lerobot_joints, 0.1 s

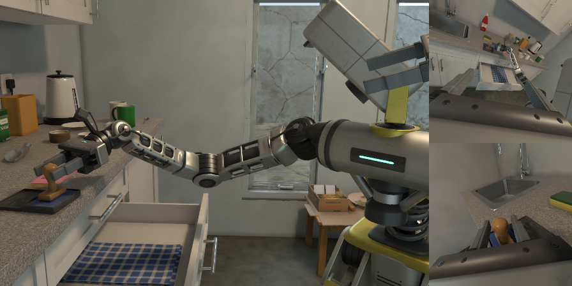R joints 41 54 -4 77 -97 49 -29, 624 -467 367, 94 26 -22, 27 -96 0, 44. L joints 92 43 -23 124 -73 76 40, 297 66 585, 34 -88 -32, -87 -42 24, 110. Torso joints 261. Camera 896 352 613, -66 -72 -22, -74 67 1
{"right_j1.pos": 41.1, "right_j2.pos": 54.5, "right_j3.pos": -3.8, "right_j4.pos": 76.9, "right_j5.pos": -97.2, "right_j6.pos": 49.3, "right_j7.pos": -29.4, "right_grip.pos": 40, "left_j1.pos": 91.7, "left_j2.pos": 43.3, "left_j3.pos": -23.1, "left_j4.pos": 124.2, "left_j5.pos": -73.2, "left_j6.pos": 76.3, "left_j7.pos": 40.1, "left_grip.pos": 100, "t1.pos": 261.4}

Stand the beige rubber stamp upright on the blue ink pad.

{"right_j1.pos": 41.1, "right_j2.pos": 54.5, "right_j3.pos": -3.9, "right_j4.pos": 77.0, "right_j5.pos": -97.2, "right_j6.pos": 49.3, "right_j7.pos": -29.3, "right_grip.pos": 59, "left_j1.pos": 91.7, "left_j2.pos": 43.3, "left_j3.pos": -23.1, "left_j4.pos": 124.1, "left_j5.pos": -73.2, "left_j6.pos": 76.3, "left_j7.pos": 40.1, "left_grip.pos": 100, "t1.pos": 261.4}
